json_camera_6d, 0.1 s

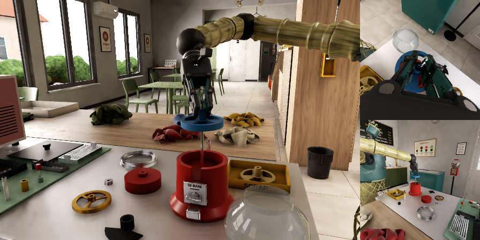R 57 -35 686, 11 86 -50, -99 5 -12, 20. Base. Camera 415, -2 -97 -24
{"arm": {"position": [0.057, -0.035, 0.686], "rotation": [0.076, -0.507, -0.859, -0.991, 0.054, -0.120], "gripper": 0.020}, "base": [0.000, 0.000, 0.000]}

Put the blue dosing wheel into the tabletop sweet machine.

{"arm": {"position": [0.057, -0.031, 0.687], "rotation": [0.076, -0.503, -0.861, -0.991, 0.056, -0.120], "gripper": 0.010}, "base": [0.000, 0.000, 0.000]}
